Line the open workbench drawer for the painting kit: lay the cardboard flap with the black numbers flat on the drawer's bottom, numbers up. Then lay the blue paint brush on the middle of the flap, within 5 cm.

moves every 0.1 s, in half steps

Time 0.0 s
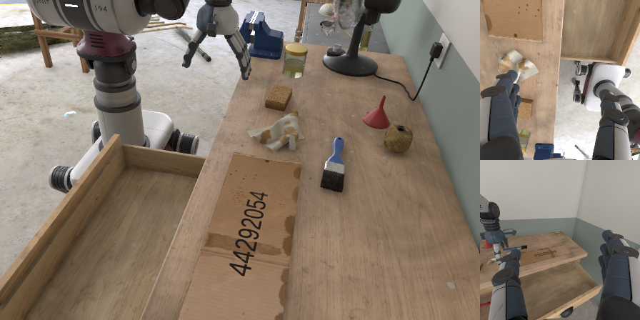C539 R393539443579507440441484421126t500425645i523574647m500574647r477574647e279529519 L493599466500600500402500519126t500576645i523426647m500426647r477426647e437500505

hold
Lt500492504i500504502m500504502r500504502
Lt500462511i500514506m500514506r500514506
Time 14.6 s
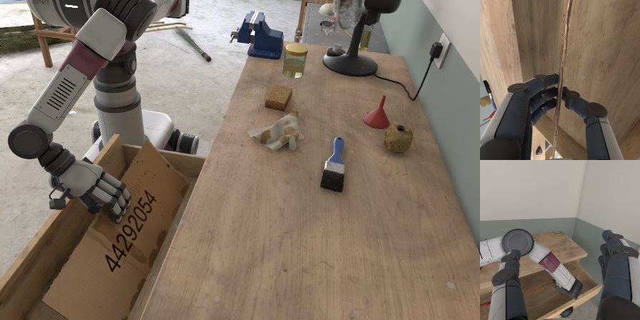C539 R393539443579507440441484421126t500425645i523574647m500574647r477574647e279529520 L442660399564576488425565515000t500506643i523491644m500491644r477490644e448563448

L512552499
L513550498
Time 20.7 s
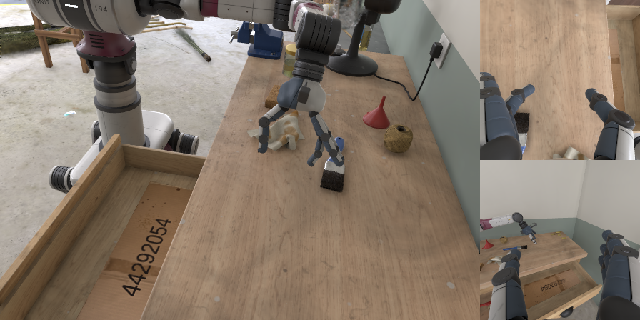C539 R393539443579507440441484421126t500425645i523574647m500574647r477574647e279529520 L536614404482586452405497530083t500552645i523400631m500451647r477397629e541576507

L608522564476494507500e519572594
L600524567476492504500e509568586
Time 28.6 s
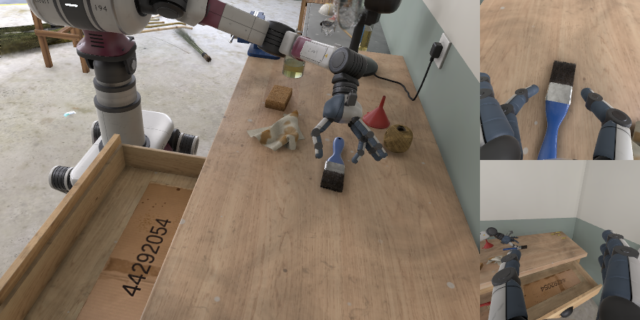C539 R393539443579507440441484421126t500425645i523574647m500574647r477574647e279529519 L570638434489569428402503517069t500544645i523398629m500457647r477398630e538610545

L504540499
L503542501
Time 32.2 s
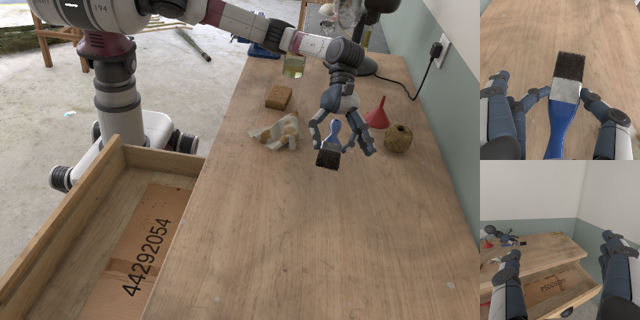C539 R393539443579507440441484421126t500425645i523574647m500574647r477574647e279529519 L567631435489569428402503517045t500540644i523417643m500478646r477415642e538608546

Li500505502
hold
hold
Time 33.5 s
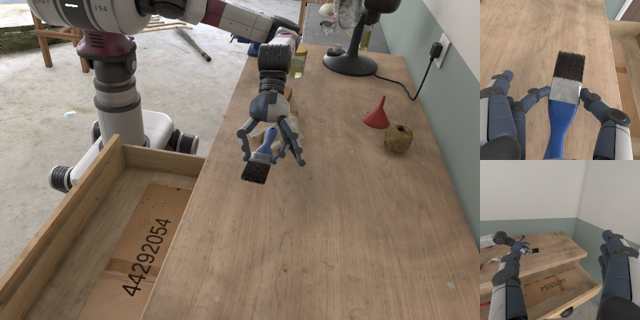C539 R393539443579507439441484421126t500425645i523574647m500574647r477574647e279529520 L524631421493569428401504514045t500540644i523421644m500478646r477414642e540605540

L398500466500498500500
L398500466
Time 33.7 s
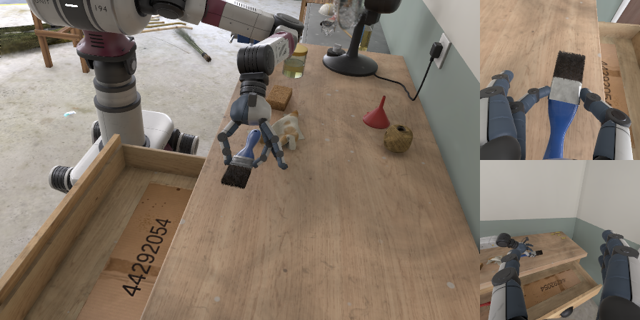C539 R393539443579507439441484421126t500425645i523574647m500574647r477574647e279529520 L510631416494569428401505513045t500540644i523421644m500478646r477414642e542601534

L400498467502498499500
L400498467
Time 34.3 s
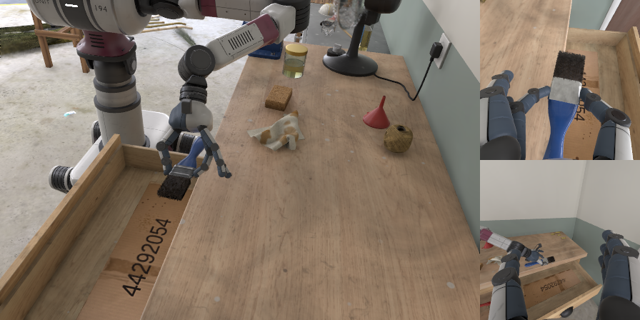C539 R393539443579507439441484421126t500425645i523574647m500574647r477574647e279529520 L478631405496569428401506511045t500540644i523421644m500478646r477414642e539573501

L400504467
L398510466500498500500
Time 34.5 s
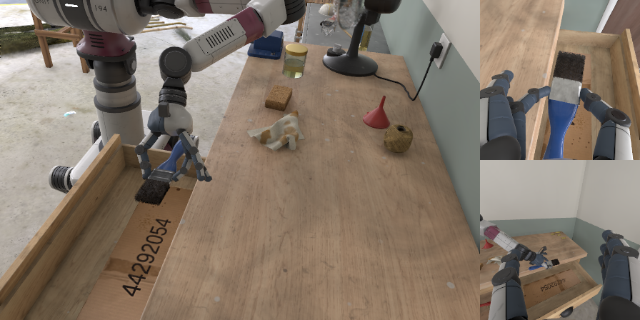C539 R393539443579507439441484421126t500425645i523574647m500574647r477574647e279529520 L470631403497569428401506511045t500540644i523421644m500478646r477414642e532563489

L402522463
L408536466502498499500
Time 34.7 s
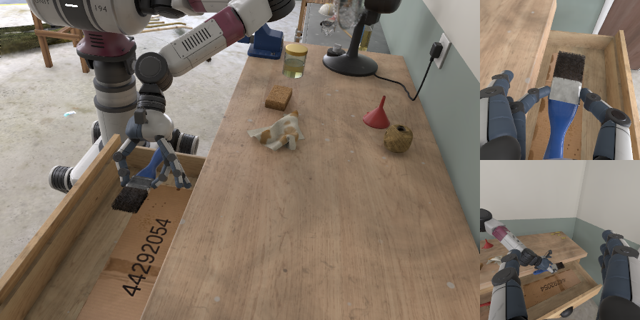C539 R393539443579507439441484421126t500425645i523574647m500574647r477574647e279529520 L457635398498569428401507510045t500540644i523421644m500478646r477414642e523558477

L423558470
L441578475499500498500
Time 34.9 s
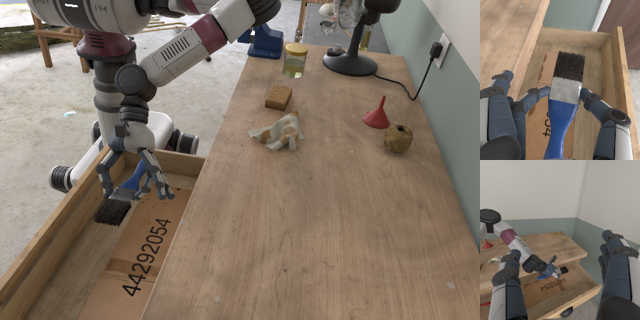C539 R393539443579507439441484421126t500425645i523574647m500574647r477574647e279529520 L449641395499570428401507509045t500540644i523421644m500478646r477414642e513558468

L464594479499500498500
L480600485
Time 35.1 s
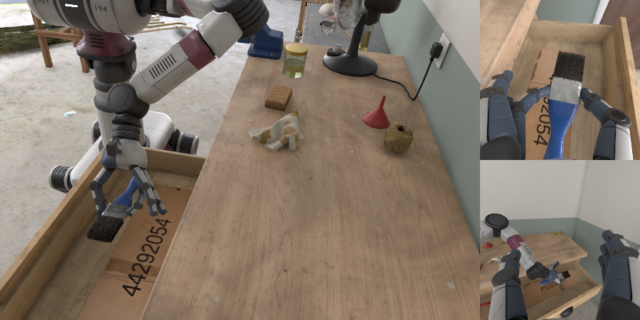C539 R393539443579507439441484421126t500425645i523574647m500574647r477574647e279529520 L445652393500570428401508509045t500540644i523421644m500478646r477414642e506563461

L495602489
L510600493499502498500e483568483
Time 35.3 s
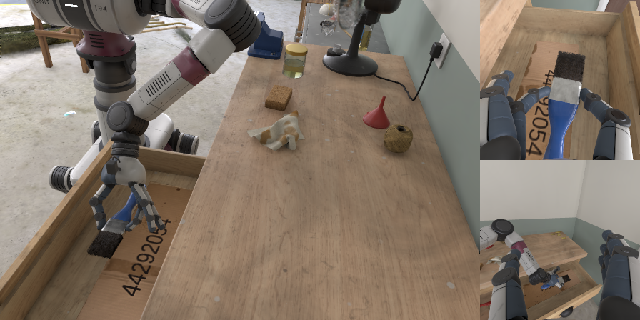C539 R393539443579507439441484421126t500425645i523574647m500574647r477574647e279529520 L445663392499570428401508509045t500540644i523421644m500478646r477414642e502569458

L521586495e495560493
L529568497e503546501
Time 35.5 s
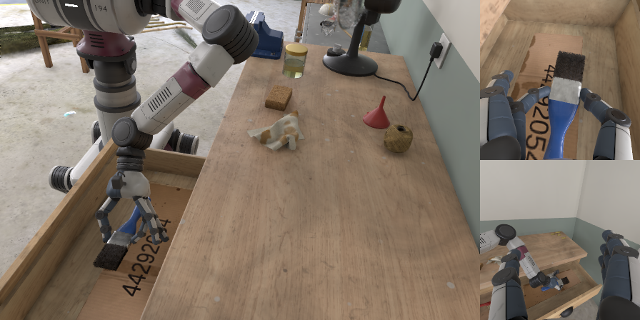C539 R393539443579507439441484421126t500425645i523574647m500574647r477574647e279529520 L447671391499570428401509509045t500540644i523421644m500478646r477414642e501576457

L534552496e508532504
L535542495e512526506
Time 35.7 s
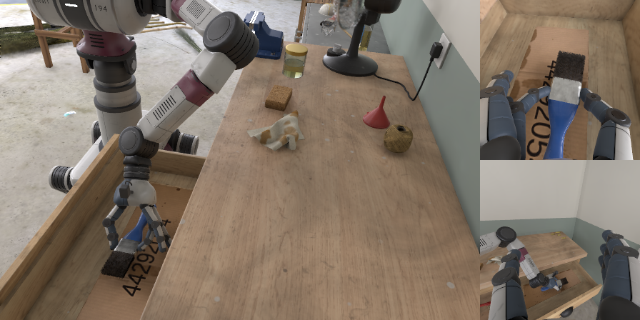C539 R393539443579507440441484421126t500425645i523574647m500574647r477574647e279529519 L450676391499569428401509509045t500540644i523421644m500478646r477414642e502579457

L537536494e513522508
L537534494e514520510
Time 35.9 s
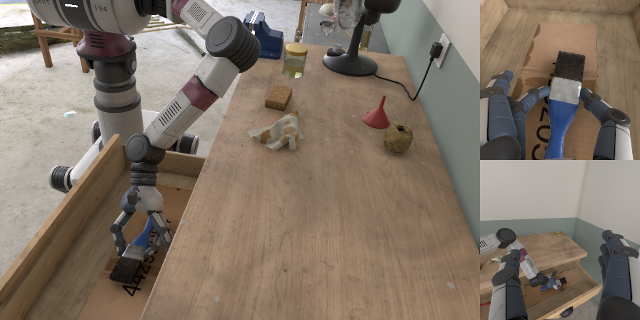C539 R393539443579507440441484421126t500425645i523574647m500574647r477574647e279529520 L454680390499569428401509509045t500540644i523421644m500478646r477414642e503582458

L531526496e510516508
L522518497e509512506
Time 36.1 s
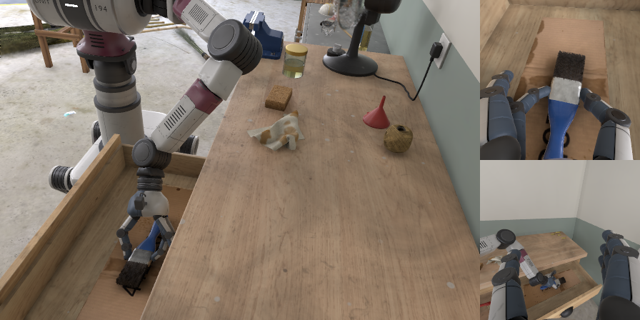C539 R393539443579507440441484421126t500425645i523574647m500574647r477574647e279529520 L457683390499569428401509510045t500540644i523421644m500478646r477414642e504584459

L512510496
L504504499
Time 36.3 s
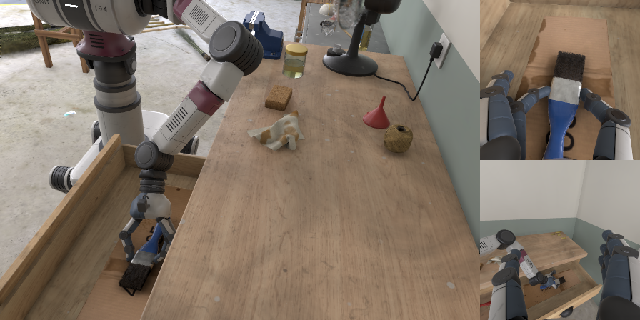C539 R393539443579507440441484421126t500425645i523574647m500574647r477574647e279529520 L458684389499569428401509510045t500540644i523421644m500478646r477414642e505585459

hold
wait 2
L500500500t500483497m500522492r500499499
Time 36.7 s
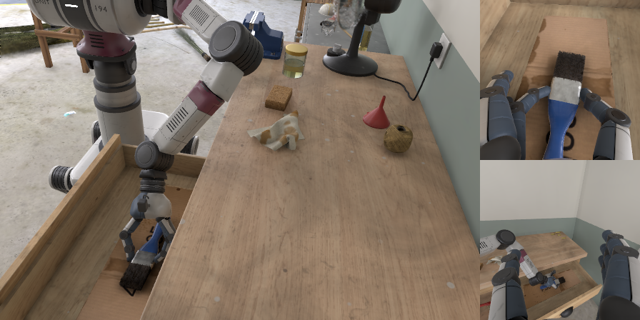C539 R393539443579507440441484421126t500425645i523574647m500574647r477574647e279529520 L458684389499569428401509509045t500540644i523421644m500478646r477414642e505585459

L500502500t500501500m500501500r500499500
L500500500t500502500m500499500
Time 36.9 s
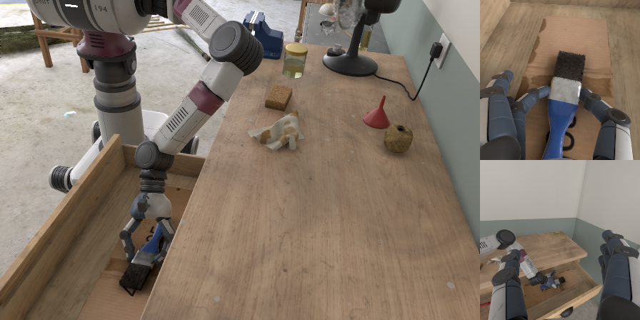C539 R393539443579507440441484421126t500425645i523574647m500574647r477574647e279529520 L458684389499569428401509509046t500541644i523421644m500477646r477415643e505585459

L500498500t500503500m500498500r500499499
L499488498t500504500m500498499
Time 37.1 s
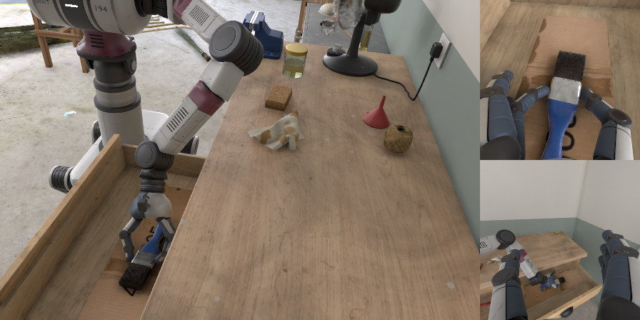C539 R393539443579507440441484421126t500425645i523574647m500574647r477574647e279529520 L458684390499569428401509509049t500542644i523421644m500475647r477414642e505585459

L499476498t500507500i500493497m500489500r500495497
L496470501t500515500i500487493m500476500r500489493
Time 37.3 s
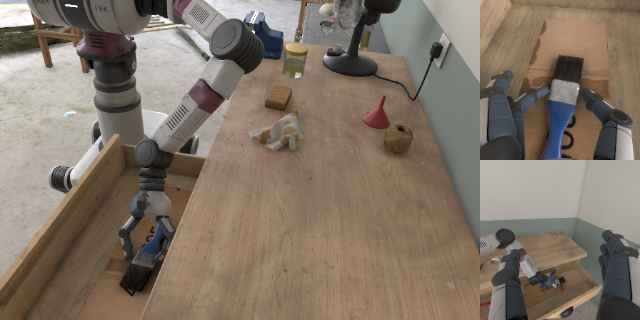C539 R393539443579507440441484421126t500425645i523574647m500574647r477574647e279529520 L458681389499569428401509509054t500545644i523420644m500473646r477413641e505583459

L488468504t500521500i500486492m500470500r500489492
L466460507t500527500i500487491m500469500r500490492
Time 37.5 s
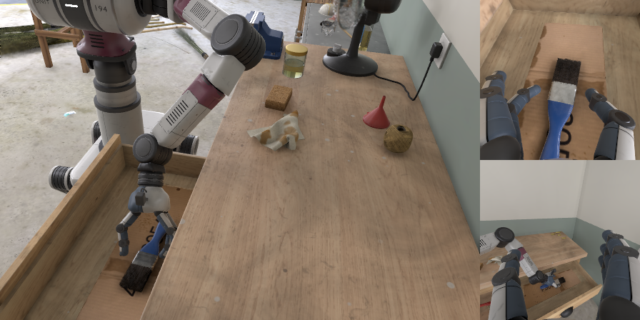C539 R393539443579507440441484421126t500425645i523574647m500574647r477574647e279529520 L457678390499569428401509510082t500555645i523411639m500455647r477406637e506581459

L446448510t500521500i500488491m500471499
L445432516t500514500i500491493r500493494
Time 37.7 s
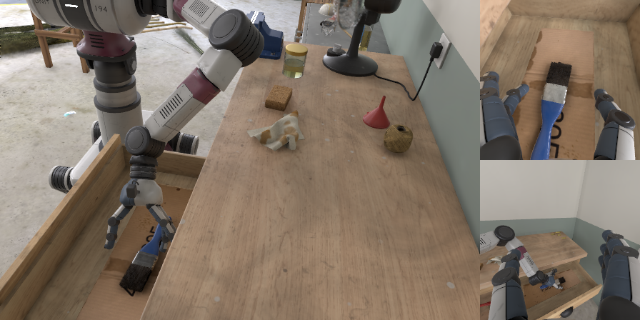C539 R393539443579507440441484421126t500425645i523574647m500574647r477574647e279529519 L452673391499569428401509509116t500570645i523404634m500437647r477402634e504578458

L458420520t500505500r500496496
L472410519i500497498r500496496
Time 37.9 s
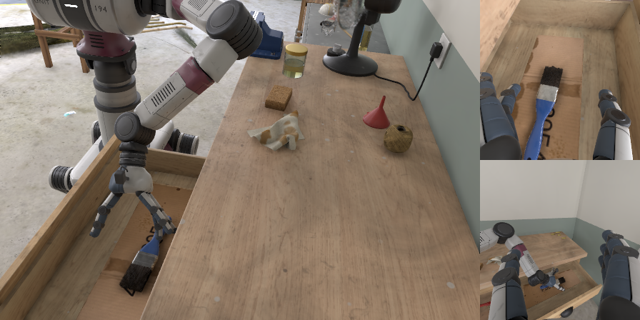C539 R393539443579507440441484421126t500425645i523574647m500574647r477574647e279529519 L448667392499569428401509509126t500575645i523399631m500428646r477401632e503572458

L485406517
L492404520e519446524
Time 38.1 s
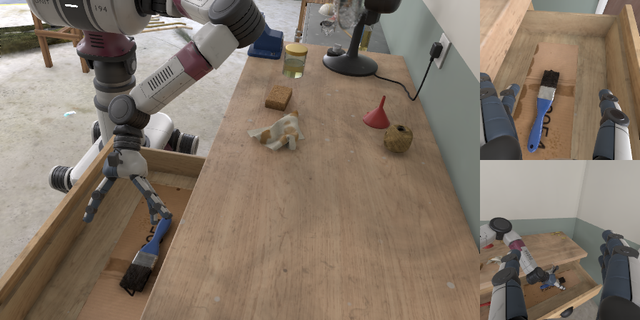C539 R393539443579507440441484421126t500425645i523574647m500574647r477574647e279529519 L445657394499569428401509509126t500575645i523397629m500426646r477401633e505566460

L494408519e524450527
L494418516i500499499e517454525
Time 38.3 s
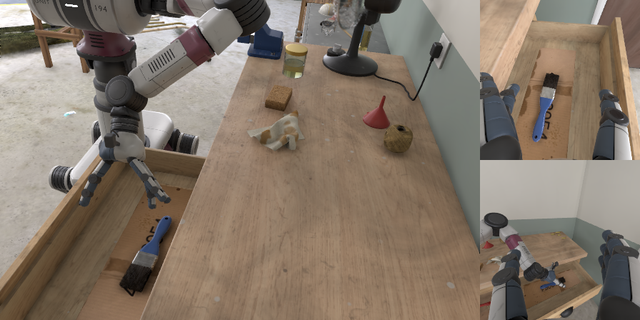C539 R393539443579507440441484421126t500425645i523574647m500574647r477574647e279529519 L444644397499569428401509510126t500575645i523399631m500426646r477401633e507560463

L495430513i500498498e512460521
L495448511e509470516
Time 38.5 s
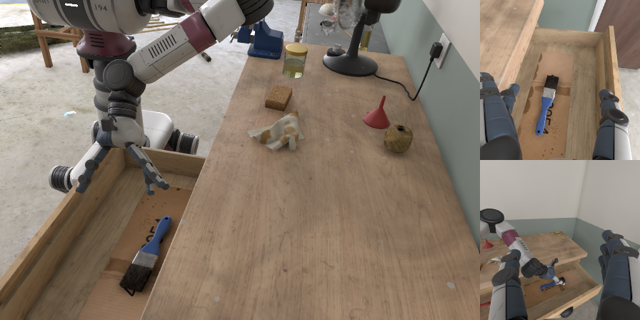C539 R393539443579507440441484421126t500425645i523574647m500574647r477574647e279529519 L444636399499569428401509510126t500575645i523399631m500426646r477401633e509556465

L497468507e504482509
L498484501e503490505
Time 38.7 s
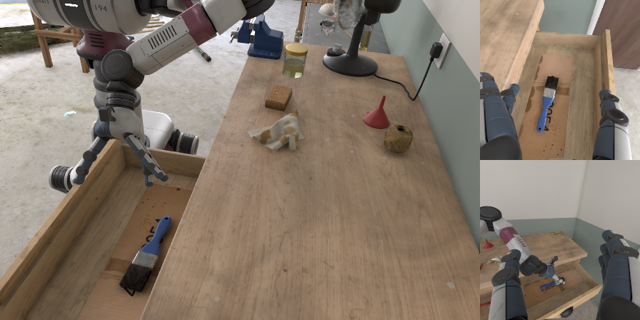C539 R393539443579507440441484421126t500425645i523574647m500574647r477574647e279529519 L444633400499569428401509510126t500575645i523399631m500426646r477401633e509554466

Le500500500
hold
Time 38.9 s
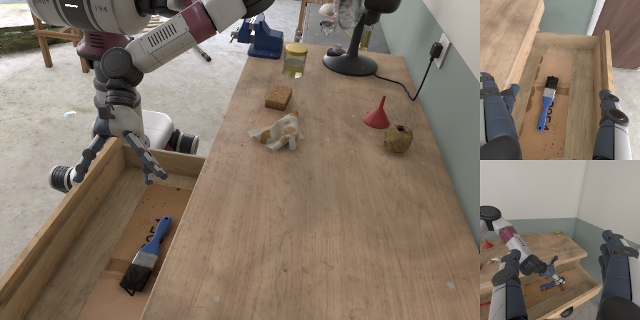C539 R393539443579507440441484421126t500425645i523574647m500574647r477574647e279529520 L444632400499569428401509510126t500575645i523399631m500426646r477401633e509554466

hold
hold
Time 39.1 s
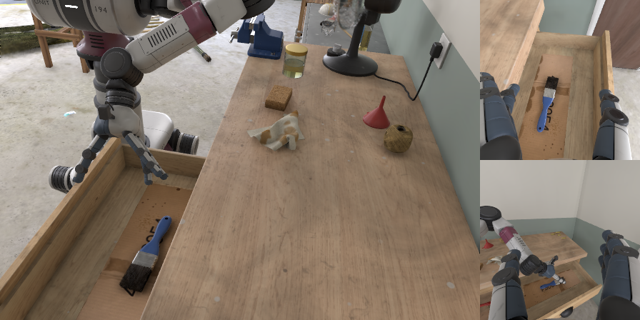C539 R393539443579507440441484421126t500425645i523574647m500574647r477574647e279529520 L443632400499569428401509509126t500575645i523399631m500426646r477401633e509554466

hold
hold
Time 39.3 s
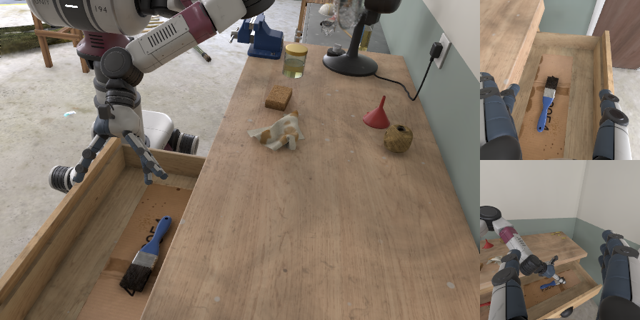C539 R393539443579507440441484421126t500425645i523574647m500574647r477574647e279529520 L443632400499569428401509509126t500575645i523399631m500426646r477401633e509554466

hold
hold
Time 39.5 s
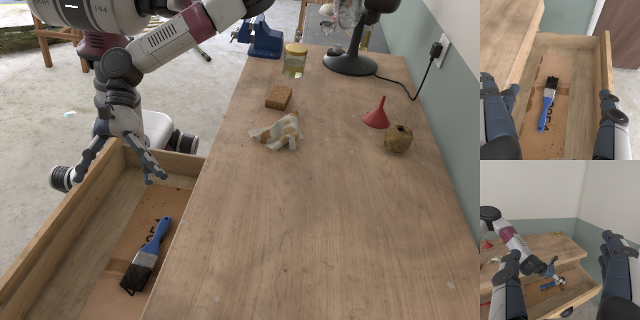C539 R393539443579507440441484421126t500425645i523574647m500574647r477574647e279529520 L443632400499569428401509509126t500575645i523399631m500426646r477401633e509554466

hold
hold
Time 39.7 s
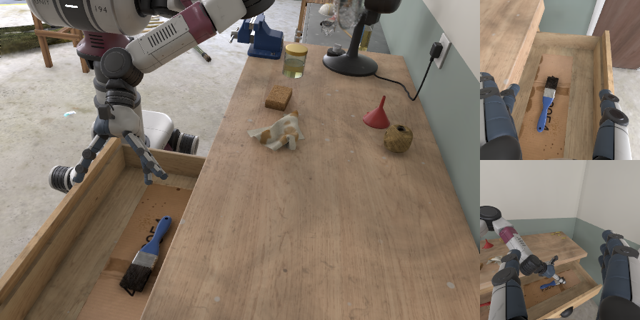C539 R393539443579507440441484421126t500425645i523574647m500574647r477574647e279529520 L443632400499569428401509509126t500575645i523399631m500426646r477401633e509554466

hold
hold
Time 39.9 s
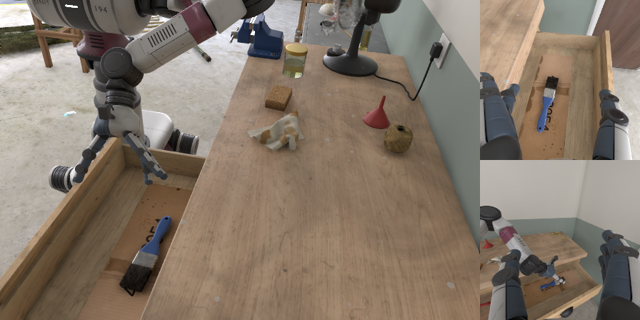C539 R393539443579507440441484421126t500425645i523574647m500574647r477574647e279529520 L443632400499569428401509509126t500575645i523399631m500426646r477401633e509554466

done
